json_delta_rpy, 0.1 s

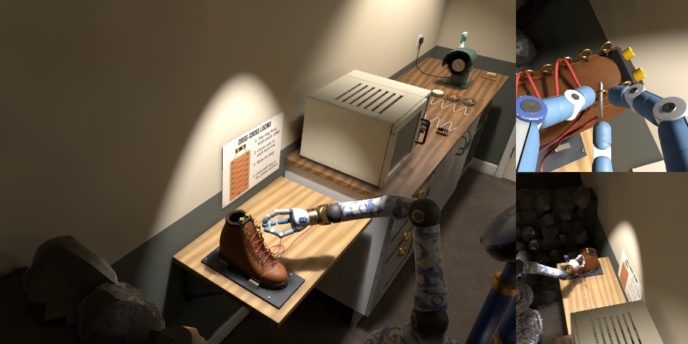R 655 -8 1005, 77 62 -13, 62 -69 37, 25, tips 0 -16 147, 13 8 147, -26 15 146. Base. Camera 121 1125 2038, 38 -75 -54, -87 -48 5

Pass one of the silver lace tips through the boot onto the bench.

{"arm": {"position": {"x": 2.0, "y": -0.3, "z": -1.9}, "rotation": {"roll": 0.0, "pitch": 0.0, "yaw": 1.5}}}
